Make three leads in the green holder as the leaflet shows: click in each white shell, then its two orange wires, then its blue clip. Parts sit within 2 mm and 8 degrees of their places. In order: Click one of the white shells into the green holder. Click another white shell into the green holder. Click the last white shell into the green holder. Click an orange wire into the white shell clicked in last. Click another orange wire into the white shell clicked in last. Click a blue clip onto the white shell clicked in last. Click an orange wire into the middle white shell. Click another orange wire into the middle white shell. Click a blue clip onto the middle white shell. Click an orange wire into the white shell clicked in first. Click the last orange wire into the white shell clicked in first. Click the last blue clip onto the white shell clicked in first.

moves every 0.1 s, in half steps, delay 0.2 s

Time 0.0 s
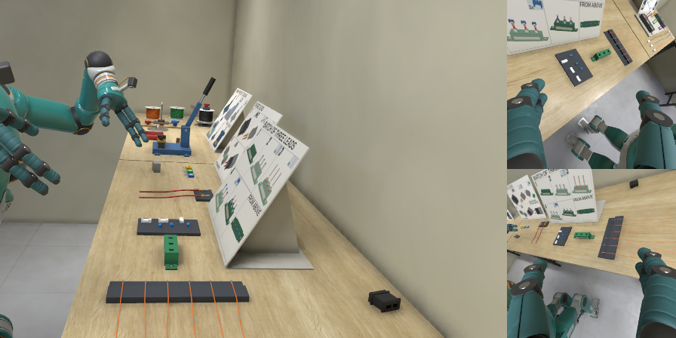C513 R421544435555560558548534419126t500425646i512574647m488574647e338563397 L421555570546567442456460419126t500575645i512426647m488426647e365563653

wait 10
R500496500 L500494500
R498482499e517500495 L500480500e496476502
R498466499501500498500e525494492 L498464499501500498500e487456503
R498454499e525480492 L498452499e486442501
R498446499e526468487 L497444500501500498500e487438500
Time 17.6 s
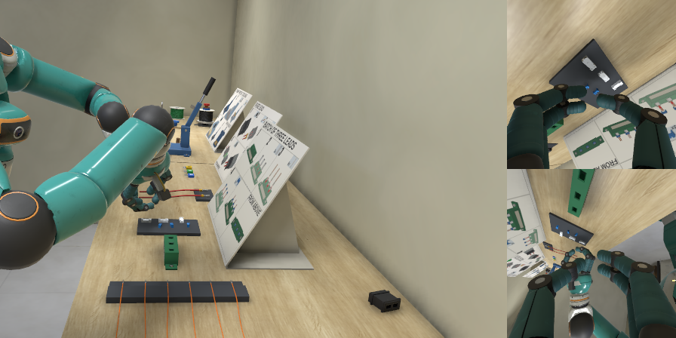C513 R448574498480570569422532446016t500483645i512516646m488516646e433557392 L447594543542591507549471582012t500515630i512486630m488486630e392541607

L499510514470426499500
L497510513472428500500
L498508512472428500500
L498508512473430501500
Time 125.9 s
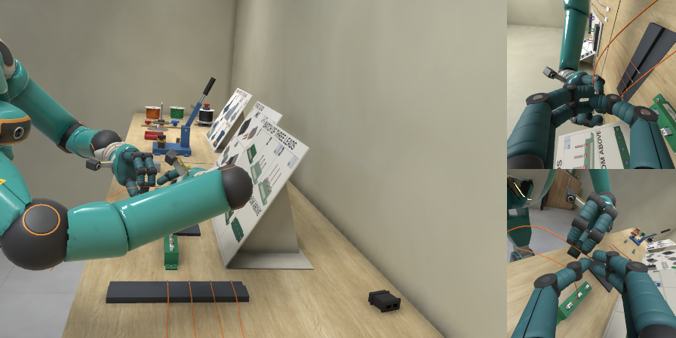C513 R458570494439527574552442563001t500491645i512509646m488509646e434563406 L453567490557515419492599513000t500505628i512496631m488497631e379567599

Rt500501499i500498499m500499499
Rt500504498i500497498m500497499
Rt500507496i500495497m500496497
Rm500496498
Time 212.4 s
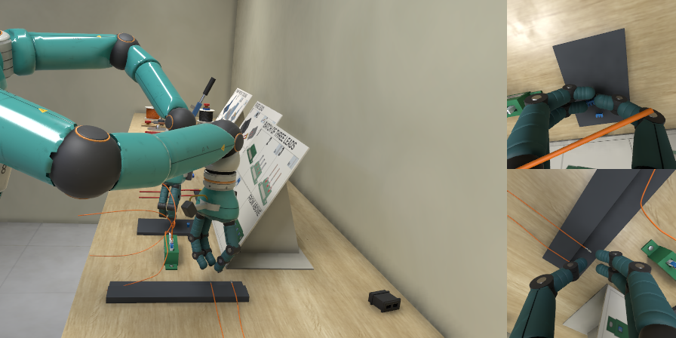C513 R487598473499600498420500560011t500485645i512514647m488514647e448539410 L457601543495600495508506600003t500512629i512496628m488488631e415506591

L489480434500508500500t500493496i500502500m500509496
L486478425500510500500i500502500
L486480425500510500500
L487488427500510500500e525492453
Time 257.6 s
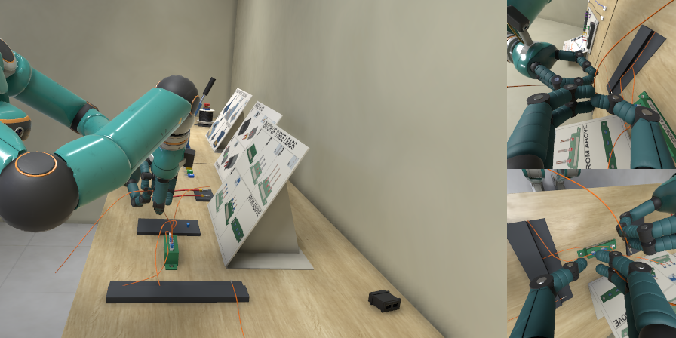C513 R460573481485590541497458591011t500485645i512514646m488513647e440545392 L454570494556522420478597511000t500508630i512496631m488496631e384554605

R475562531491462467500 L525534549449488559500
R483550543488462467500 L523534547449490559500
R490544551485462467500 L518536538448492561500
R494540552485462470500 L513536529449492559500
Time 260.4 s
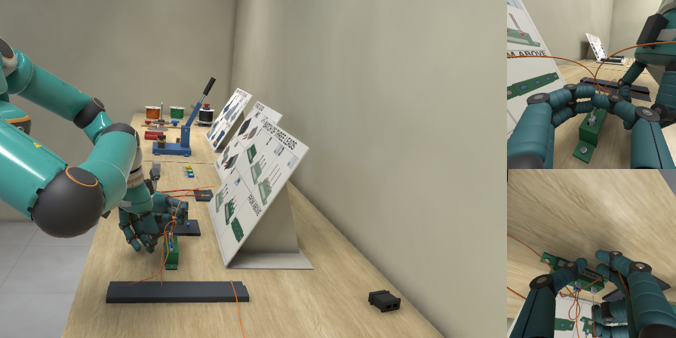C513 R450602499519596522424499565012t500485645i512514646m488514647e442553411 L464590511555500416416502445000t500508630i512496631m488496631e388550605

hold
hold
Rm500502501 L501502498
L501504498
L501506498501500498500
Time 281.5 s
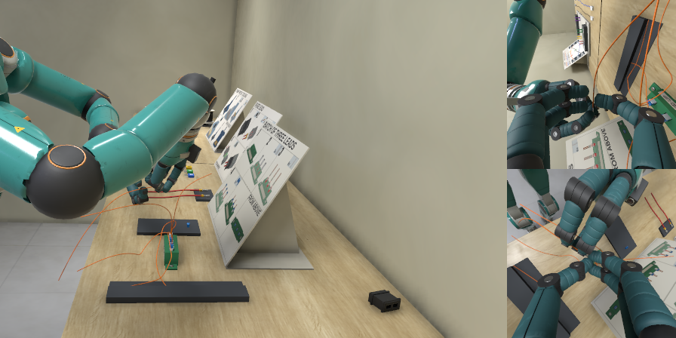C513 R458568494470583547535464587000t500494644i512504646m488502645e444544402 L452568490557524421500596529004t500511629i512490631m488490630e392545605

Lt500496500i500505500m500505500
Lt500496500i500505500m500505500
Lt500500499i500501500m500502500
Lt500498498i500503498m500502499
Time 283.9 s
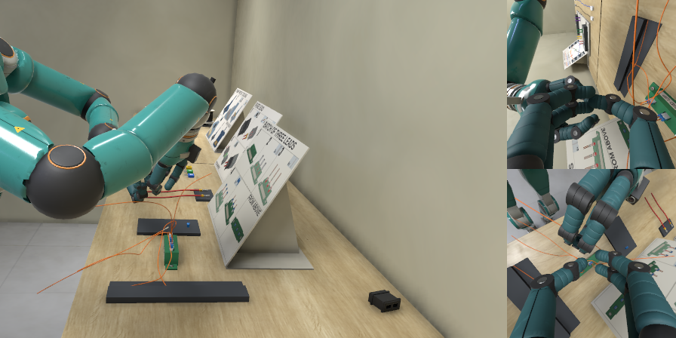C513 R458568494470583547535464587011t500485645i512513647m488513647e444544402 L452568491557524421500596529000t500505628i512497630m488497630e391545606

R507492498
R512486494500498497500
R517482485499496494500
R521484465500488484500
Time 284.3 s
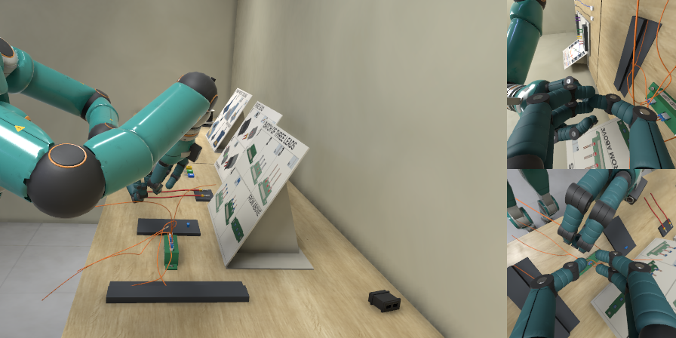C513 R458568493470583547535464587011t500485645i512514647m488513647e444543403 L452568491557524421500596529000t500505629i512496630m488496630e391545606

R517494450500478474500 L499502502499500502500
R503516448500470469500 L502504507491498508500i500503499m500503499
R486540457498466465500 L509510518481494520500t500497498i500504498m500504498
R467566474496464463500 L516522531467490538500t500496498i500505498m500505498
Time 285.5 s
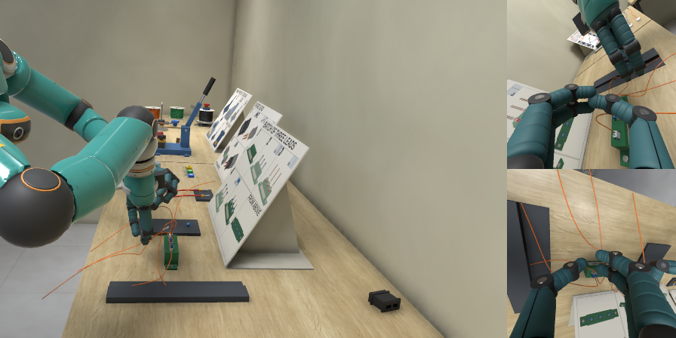C513 R451592486503595531453474584011t500485645i512514647m488513647e438550395 L460578508556513418434568466000t500504629i512498631m488498630e379552609

R493534543485466475500 L503538505453496558500
R495524532489476481500 L500530500466498542500
R498516519493486489500 L501516498480498525500
L501508498490498512500
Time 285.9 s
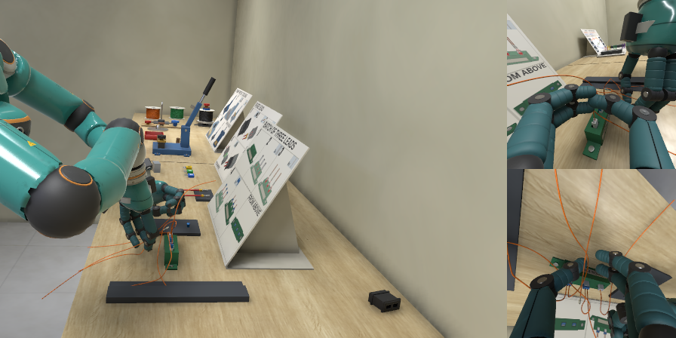C513 R449600496515596523428495569011t500485645i512514647m488513647e442552408 L462586512555506417417515446000t500504629i512498631m488498630e380554608

hold
R500500500 L498500499
hold
hold
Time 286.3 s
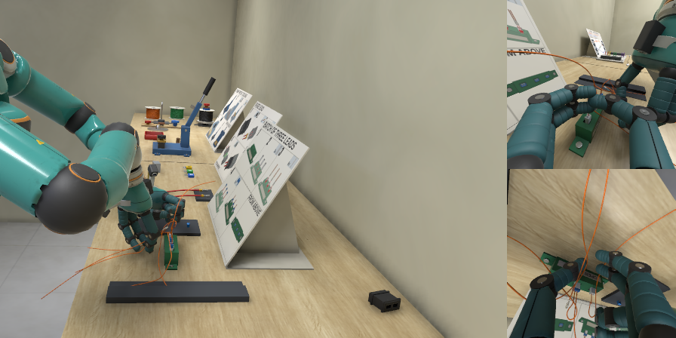C513 R449602499519596521423501564011t500485645i512514647m488513647e443552411 L462589512555504417417499445000t500504629i512498631m488498630e381555607

hold
hold
hold
hold
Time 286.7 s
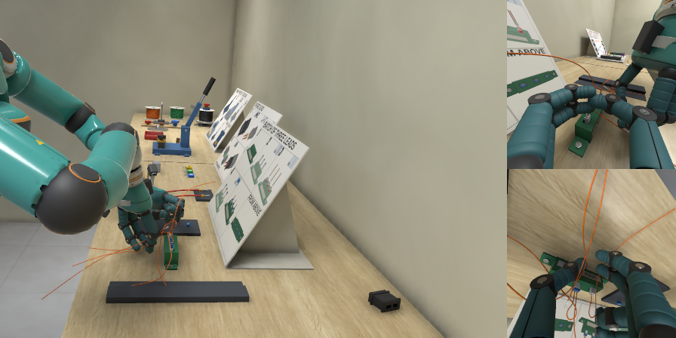C513 R449602499518596521424500564011t500485645i512514647m488513647e443552411 L462588512555504417417500445000t500504629i512498631m488498630e381555607

hold
hold
hold
hold
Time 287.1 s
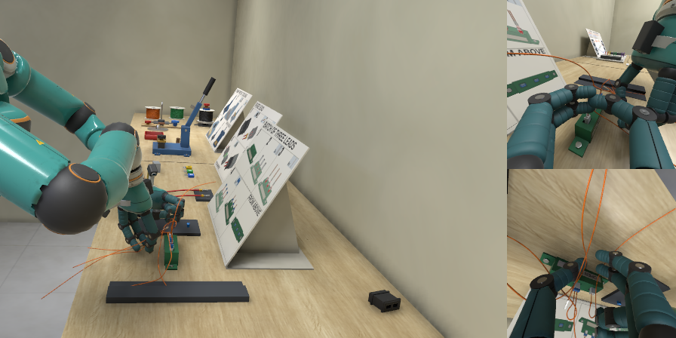C513 R449602499518596521424500565011t500485645i512514647m488513647e443552411 L462588512555504417417500445000t500504629i512498631m488498630e381555607

hold
hold
hold
hold
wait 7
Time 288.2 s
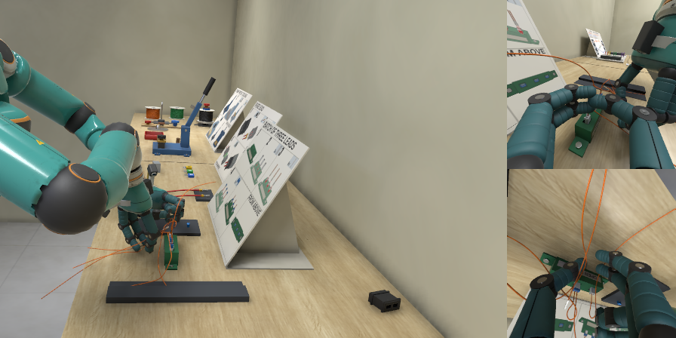C513 R449602499518596521424500565011t500485645i512514647m488513647e443552411 L462588512555504417417500445000t500504629i512498631m488498630e381555607

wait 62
Rt500493500i500507500m500508500 Lt500497498i500503498m500503498
R498500499t500491500i500509500m500510500 Lt500502499i500498499m500497499
Lt500508501i500491500m500491500
Lt500510501i500489500m500489500
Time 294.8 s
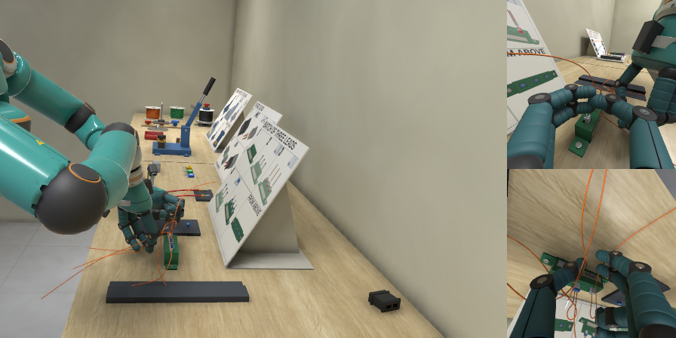C513 R449602499518596521424500565012t500485645i512514647m488514647e443552411 L462588512555504417417500445000t500504629i512498631m488498630e381555607

Lm500491501
Lm500493501
Lt500502500
Lm500498500
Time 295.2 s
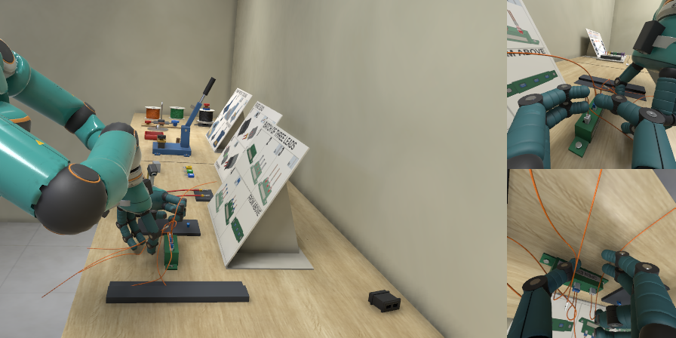C513 R449602499518596521424500565029t500476646i512523647m488523647e443552411 L462588512555504417417500445008t500513629i512488630m488489630e381555607

R501500498
R500500497 Lm500501500
R498500496
R497500495
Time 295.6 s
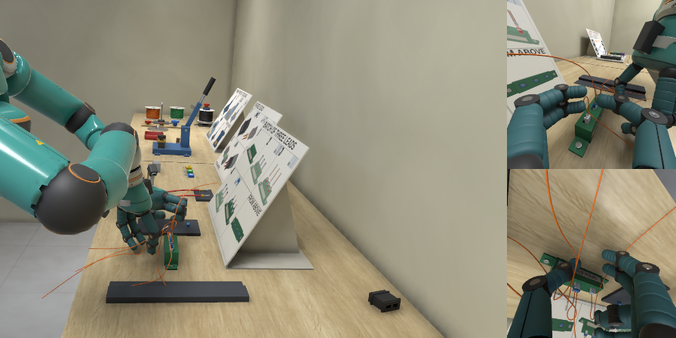C513 R449602498518596521424500565030t500476646i512523647m488523647e443552411 L462588512555504417417500445012t500515629i512486630m488485630e381555607

R497500495
R498500496
R498500496
R498496496
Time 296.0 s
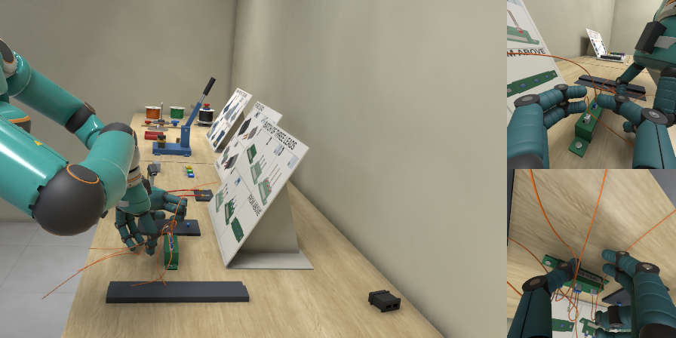C513 R448602497518596521424500565030t500476646i512523647m488523647e442552410 L462588512555504417417500445012t500515629i512486631m488486630e381555607

R498492496
R500484497 L499498504
R500478497 L498494509
R500474500 L494488513
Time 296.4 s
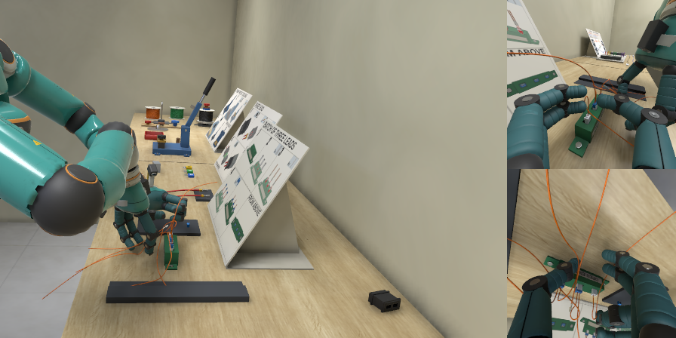C513 R448601496518596521424500565030t500476646i512523647m488523647e442552409 L462588512555504417417500445012t500515629i512486631m488486630e381555607

R500474500 L493486518
R498472499 L492484519
R500472497 L491482518505500497500
R503472497 L487482516518498491500
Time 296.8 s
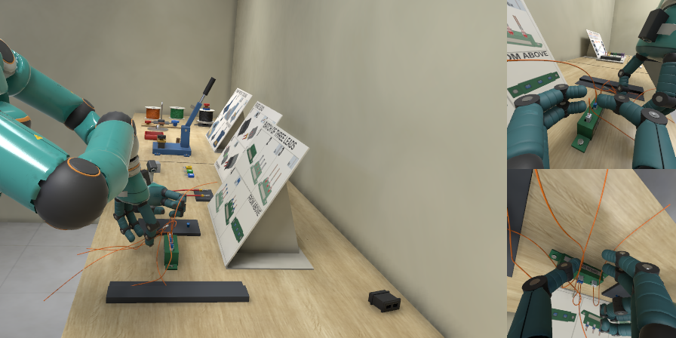C513 R448596496518596521424500565030t500476646i512523647m488523647e444549409 L461586514555505417417500445012t500515629i512486631m488486630e379552609

R502472491 L484482510534498484500
R504468483 L481480505547500477500
R508468471 L477480502557502471500
R512476456 L477480502562504471500
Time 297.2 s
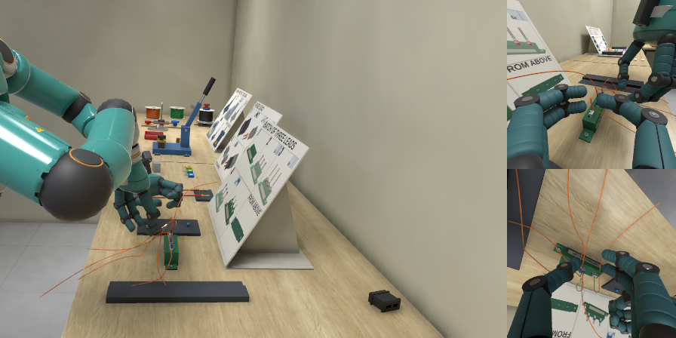C513 R448590495519596521424500565030t500476646i512523647m488523647e445546409 L458583518557512418418513445012t500515629i512486631m488486630e376547613

R514486444 L478482498563506474500
R515494437 L481484492564510475500
R516498436501500498500 L483492486563514476500
R515500437 L487498481563518479500
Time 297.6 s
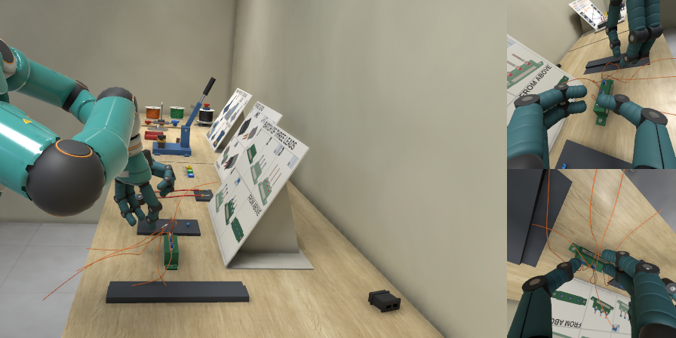C513 R450585488519596521424500565030t500476646i512523647m488523647e444542400 L454579518559532426422547458012t500515629i512486631m488486630e374539616

R513500446 L488502477564520482500
R509498464 L487504474564524485500
R504500480 L489506473561526488500
L489504473562528491500e588452445
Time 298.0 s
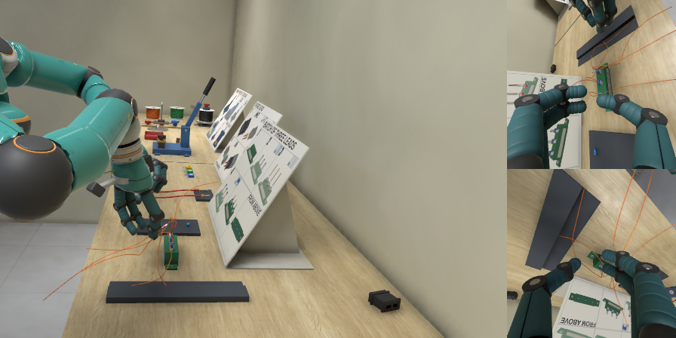C513 R454585473519596522424500565030t500476646i512523647m488523647e439539386 L450579514559557442431573501012t500515629i512486631m488486630e386529614

R501500498 L489504473562532494500
L489504473561534495500
L489506473558534498500
L489506473556536501500
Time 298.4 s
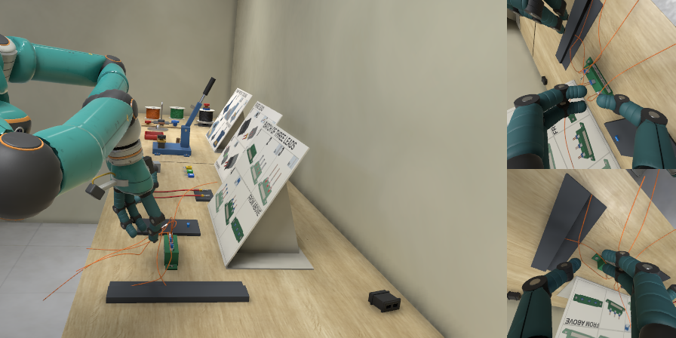C513 R455584471519596522424500565030t500476646i512523647m488523647e437538384 L447580509554575461443566548012t500515629i512486631m488486630e404520603

L492504478546530504500
L494502485533522504500
L496502492519512502500e519478467
R500500500 L498500496e508486483
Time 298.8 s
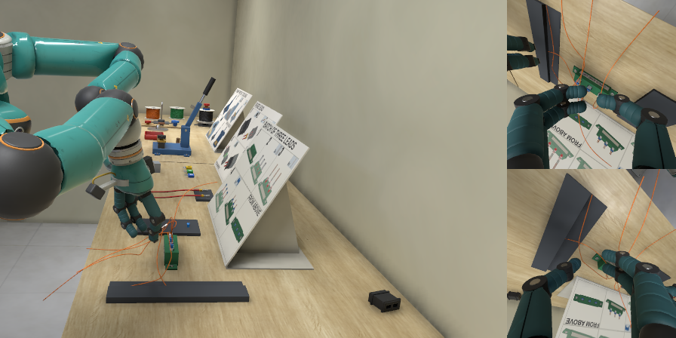C513 R455584471519596522424500565030t500476646i512523647m488523647e437538384 L445582504546587481460540583012t500515629i512486631m488486630e418511587

hold
hold
hold
L499504494
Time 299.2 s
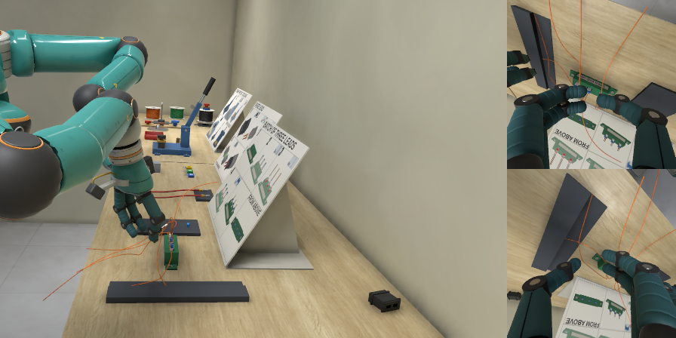C513 R455584471519596522424500565030t500476646i512523647m488523647e437538384 L444582503544588486464532588012t500515629i512486631m488486630e421507582

L498512490499502502500
L498522483
L498528477499502502500
L496532473499502502500
L494532472
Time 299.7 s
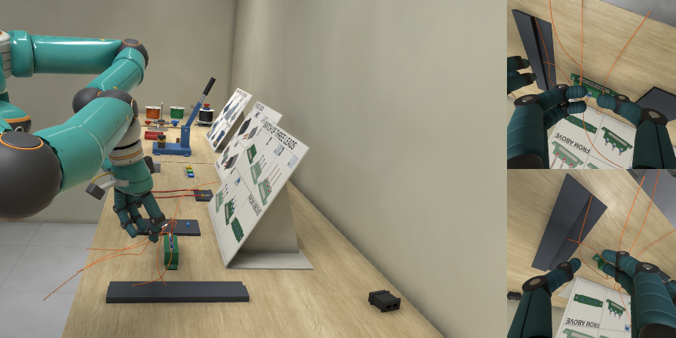C513 R455584471519596522424500565030t500476646i512523647m488523647e437538384 L444585501544589485465532588012t500515629i512486631m488486630e422510580

L495532475500502500500
L495532475499504502500
L496532473
L495530475499502502500
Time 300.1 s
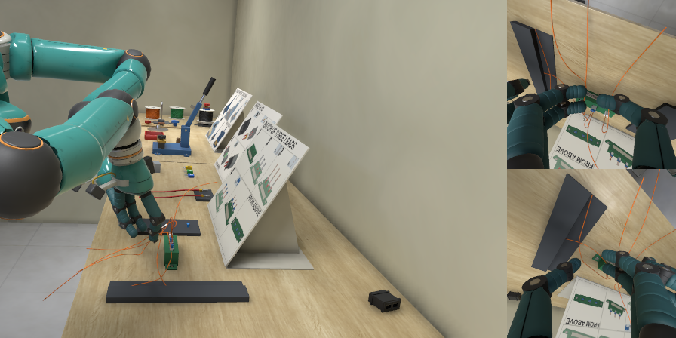C513 R455584471519596522424500565030t500476646i512523647m488523647e437538384 L443592495543589484465532588012t500515629i512486631m488486630e425516575

L498522480
L497514487499502502500
L499508494
hold
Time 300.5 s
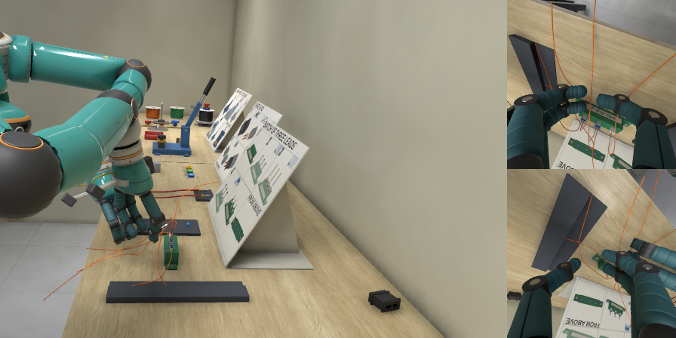C513 R455584471519596522424500565030t500476646i512523647m488523647e437538384 L442597490541589483467533588012t500515629i512486631m488486630e426522570

L500500500
hold
hold
L502504501
L503508500
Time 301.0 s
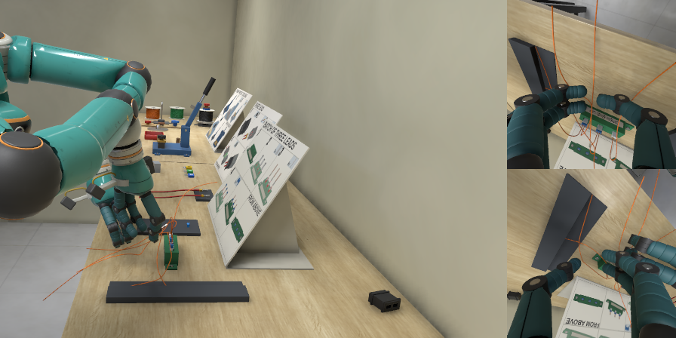C513 R455584471519596522424500565030t500476646i512523647m488523647e437538384 L442599489541589482467533588012t500515629i512486631m488486630e426522570

L504510498
L505510497
L504510498
L504508498e502500494
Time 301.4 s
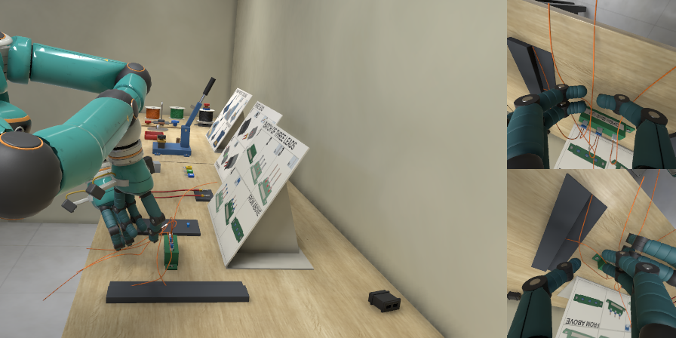C513 R455584471519596522424500565030t500476646i512523647m488523647e437538384 L443600489541590482467533588012t500515629i512486631m488486630e426523569

hold
hold
L500500500
hold
